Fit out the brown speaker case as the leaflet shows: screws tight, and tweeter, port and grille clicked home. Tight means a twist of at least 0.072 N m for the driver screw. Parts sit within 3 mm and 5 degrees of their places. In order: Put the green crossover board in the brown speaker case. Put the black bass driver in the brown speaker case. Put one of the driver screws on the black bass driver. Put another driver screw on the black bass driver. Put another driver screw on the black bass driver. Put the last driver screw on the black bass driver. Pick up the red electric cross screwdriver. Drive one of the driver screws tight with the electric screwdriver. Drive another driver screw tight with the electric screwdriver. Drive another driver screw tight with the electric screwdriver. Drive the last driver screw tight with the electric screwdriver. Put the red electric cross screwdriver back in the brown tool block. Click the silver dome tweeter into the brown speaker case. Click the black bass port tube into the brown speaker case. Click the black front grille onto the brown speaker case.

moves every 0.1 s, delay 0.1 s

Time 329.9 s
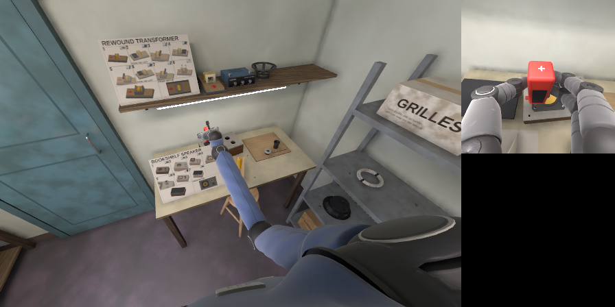C545 R458675471472552581594497534035t500473675i515530678m485530678e529683307 E480544

hold
hold
hold
hold
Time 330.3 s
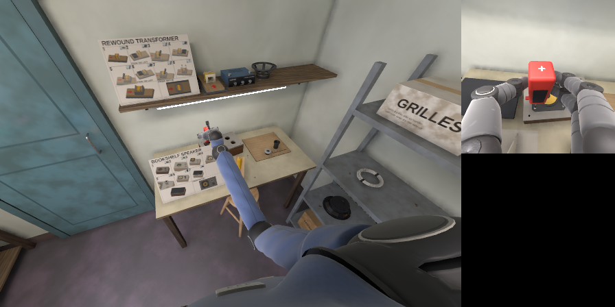C545 R458675471472552581594496535035t500473674i515530678m485531678e529683307 E480544

R501507499499498500500
R502506499499494500500
R502502499498496500500
R500497499
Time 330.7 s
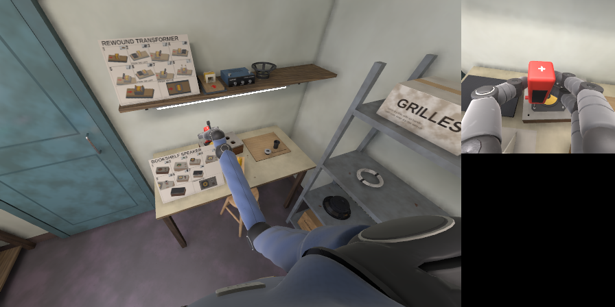C545 R459675471467552579591497541035t500473674i515531678m485530678e527683306 E480544

R501492498500500500500
R504487496
R514483491
R524486486
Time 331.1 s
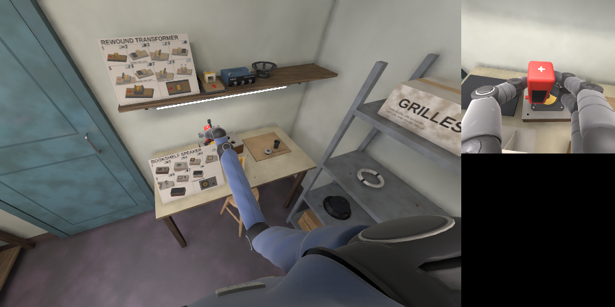C545 R460672469466553578591497541035t500473675i515530678m485530678e527683305 E480544

R535492485500502500500e513507488
R541497485501504500500
R546503489504508500500
R546506492506512500500
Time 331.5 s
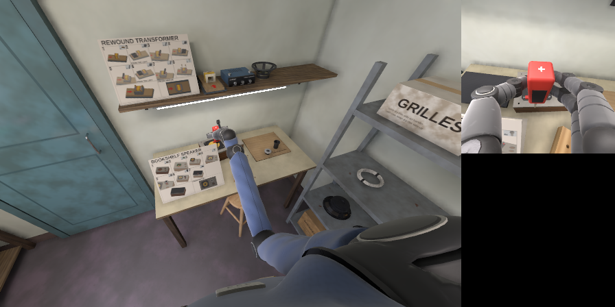C545 R476670464470552580593497537035t500473675i515530678m485530678e532686299 E480544

R547508494504516500500
R545508493502517500500e530504492
R543507487500517500500e526502494
R541507480498517501500e521502495
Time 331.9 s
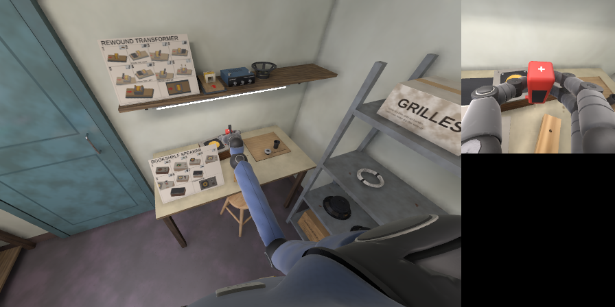C545 R497674461489548587599496515035t500473675i515530678m485530678e545690292 E480544

R535507477496515501500t500533486i500472490m500472490e516501497
R529507479495512500500e513499502
R518508485496508500500
R509509491498505500500
